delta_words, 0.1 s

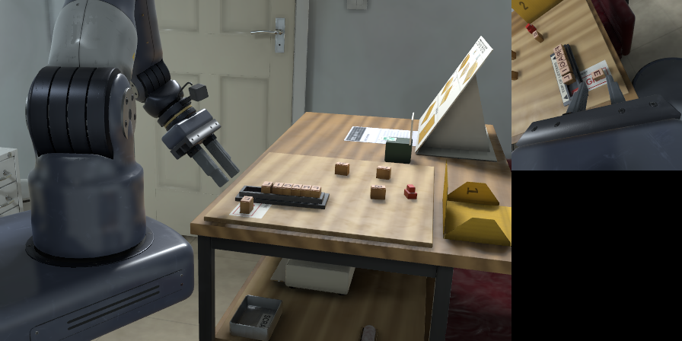R -48 331 1071, 65 73 -20, -39 9 -92, 37. Base. Camera 405, 0 29 96, 100 -2 0

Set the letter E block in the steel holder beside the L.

R left 3 down 5 near 2 tipnear 5 ccw 6 B500500500
